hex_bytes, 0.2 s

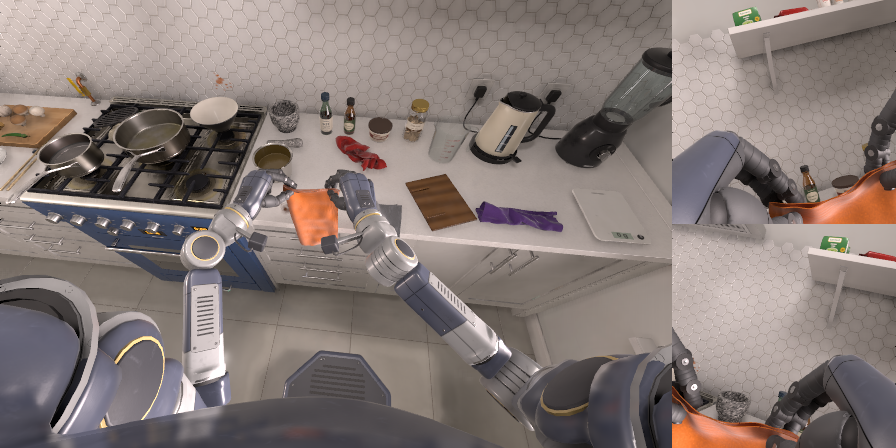R -10 456 389, -47 64 61, 4 -67 74, 0, tips 15 40 124, 23 54 125, 6 55 125, -10 43 56, -22 41 51. L -110 461 395, 53 64 55, -5 67 -74, 0, tips 15 -39 124, 24 -53 126, 5 -52 125, -10 -43 56, -22 -42 51. Base. Head 6 57. Camera 1163, 0 84 54, 100 0 0

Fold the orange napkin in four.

8598A076B800800800FFF80080080080080080080080080080080080080080080085976C763800800800FFF800800800800800800800800800800800800800800800800800800800800
